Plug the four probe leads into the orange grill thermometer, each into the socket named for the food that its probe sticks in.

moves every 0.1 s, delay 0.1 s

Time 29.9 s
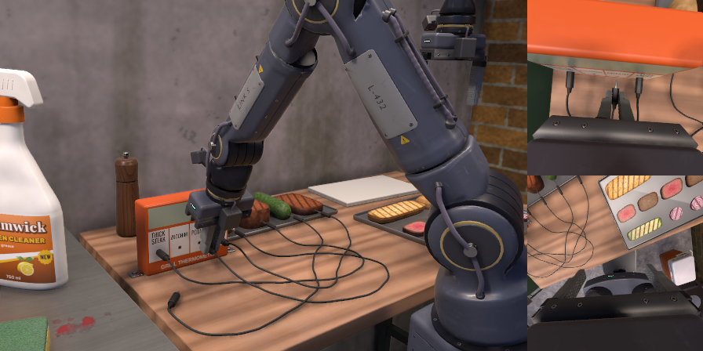C513 R587518485500600500595500530110e657464449 L475586463477592531581500559011e519476399

hold
hold
L500499501
L499499503
L498499504
L498499504
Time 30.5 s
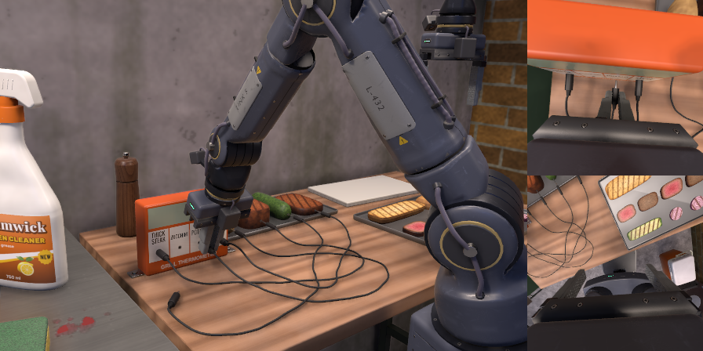C513 R587518485500600500595500530110e657464449 L474586464477592531581500559011e518476400

L498499504
L498499504
L497499504
L496498506501500501500
L496498507502500502500
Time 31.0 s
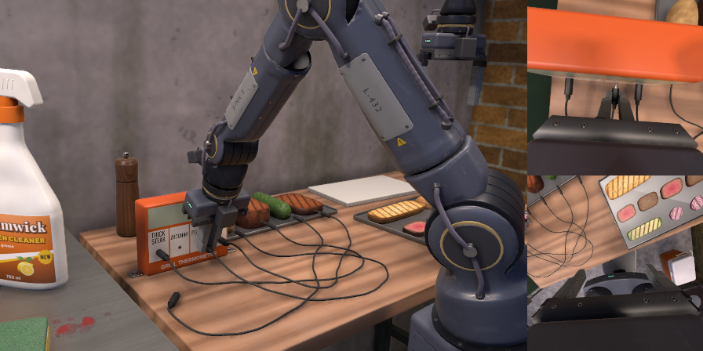C513 R587518485500600500595500530110e657464449 L473587466478593531581500559011e517477401

L495497508503500502500
L494497509503500502500
L494496509503500503500
L493496511504500503500
L492495513
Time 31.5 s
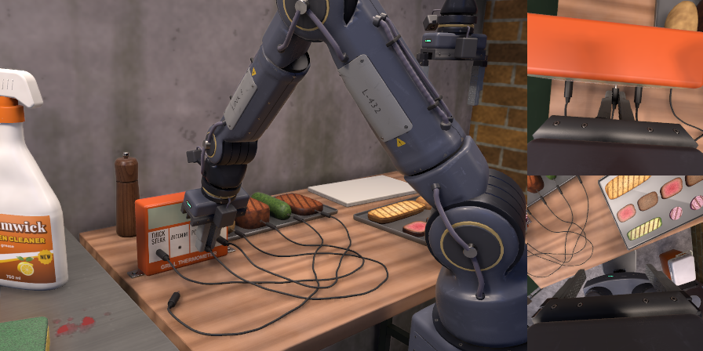C513 R587518484500600500595500530110e657464449 L473587467477592531580500559011e516478402

L491495514505501504500
L489494516
L488494517
L488494518
L489494517
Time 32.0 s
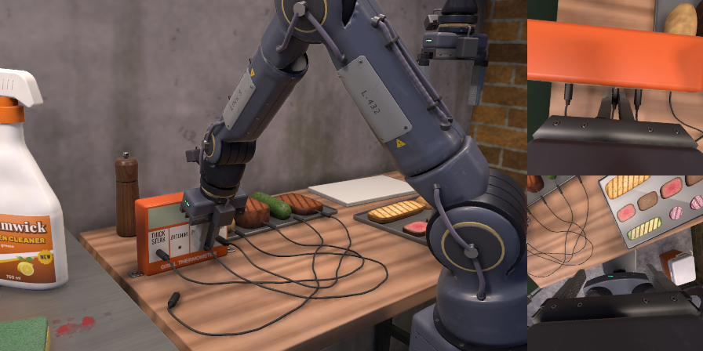C513 R588518484500600500595500530110e657464449 L472586468477592531581500559011e515478402

hold
hold
L496497507503500502500
L501499499501500501500
L502499498
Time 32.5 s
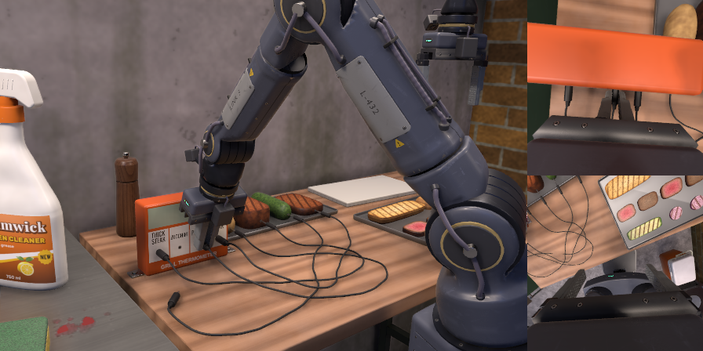C513 R587518485500600500595500530110e657464449 L472586468477592531581500559011e516478402

hold
L502499499
L502499499500500500500
hold
hold
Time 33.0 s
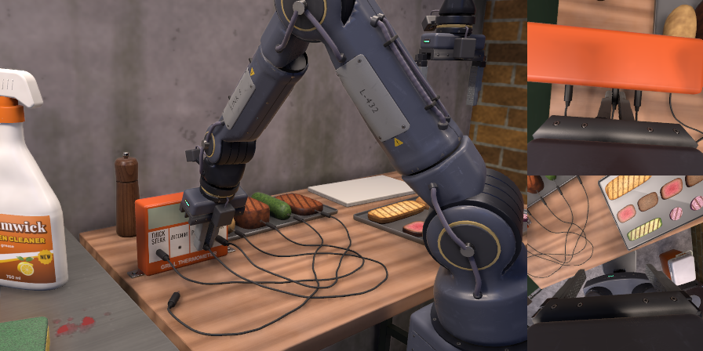C513 R587518485500600500595500530110e657464449 L472586468476592532581500559011e516478402

L502499498500500500516
hold
hold
hold
hold
hold
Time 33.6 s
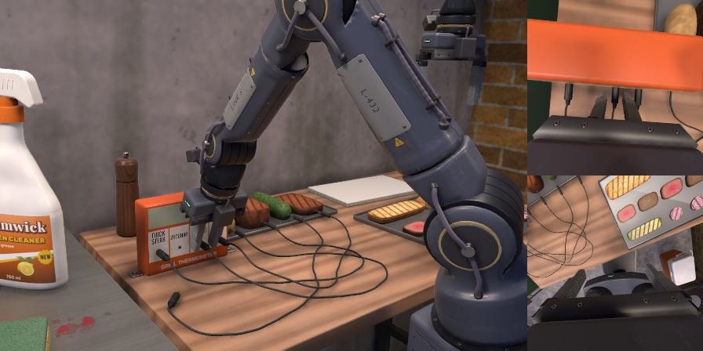C513 R587518485500600500595500530110e657464449 L472586467476592532581500559027e516478402

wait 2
L502492498
L503485496500501500500
L503481490500505500500
L501483483500509500500
L497489477500514500500
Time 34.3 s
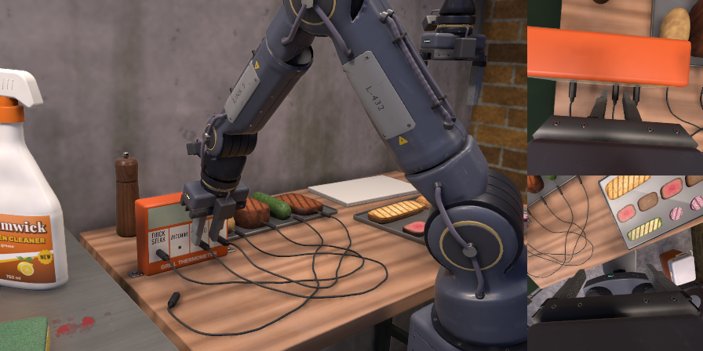C513 R587518485500600500595500530110e657464449 L472581465478592533583500555027e520475396

L495496475500517500500
L495500473500519500500
L495501472500520500500
L495500473500520500500
L494500473500520500500
